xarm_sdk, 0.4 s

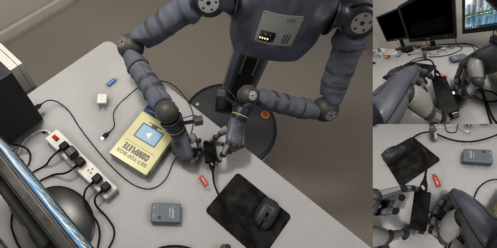R 426 -173 18, -35 56 -75, 92 4 -40, 0, tips 17 34 108, 19 54 108, 7 44 65, -10 42 58, -21 41 53. L 428 -120 35, 38 -44 -81, -92 -21 -32, 63, tips 16 8 123, 15 -93 126, 7 -45 63, -10 -43 56, -22 -42 51. Base. Camera 880 -230 1028, -48 0 -88, -14 99 7
right.set_servo_cartesian([426.5, -173.1, 18.0, -152.1, -31.9, 76.8])
right.set_gripper_position(1)
right.move_thumb(16.7, 33.8, 108.0)
right.move_index(18.8, 53.9, 107.7)
right.move_middle(6.7, 43.8, 65.4)
right.move_ring(-10.0, 42.3, 57.9)
right.move_little(-21.3, 40.7, 52.7)
left.set_servo_cartesian([427.7, -120.0, 35.1, -158.3, -29.2, -88.2])
left.set_gripper_position(557)
left.move_thumb(15.8, 8.5, 123.5)
left.move_index(15.4, -93.5, 126.0)
left.move_middle(6.6, -45.3, 62.8)
left.move_ring(-9.9, -42.8, 55.8)
left.move_little(-22.0, -41.9, 50.9)
base.move(0.0, 0.0, 0.0)

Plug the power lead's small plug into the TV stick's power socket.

right.set_servo_cartesian([420.0, -176.4, 13.5, -150.7, -33.4, 72.3])
right.set_gripper_position(0)
right.move_thumb(17.7, 40.9, 104.4)
right.move_index(19.1, 50.2, 105.8)
right.move_middle(6.6, 44.3, 65.1)
right.move_ring(-10.1, 42.3, 57.2)
right.move_little(-20.9, 40.7, 52.9)
left.set_servo_cartesian([427.7, -119.9, 35.3, -158.2, -29.2, -88.2])
left.set_gripper_position(422)
left.move_thumb(17.3, -22.7, 125.4)
left.move_index(17.0, -62.5, 125.1)
left.move_middle(6.6, -45.4, 62.8)
left.move_ring(-10.0, -43.0, 55.5)
left.move_little(-21.6, -42.0, 51.1)
